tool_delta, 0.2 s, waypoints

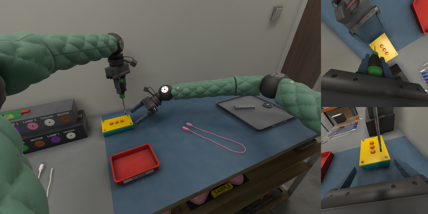R -151 441 660, -81 47 -34, -38 0 92, 110. L -201 290 667, 0 100 0, -46 0 -89, 29. Base. Camera 487, -2 51 86, 100 4 0

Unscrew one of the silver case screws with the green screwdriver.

R503501531500500500500 L497488501500500548481 B500500500
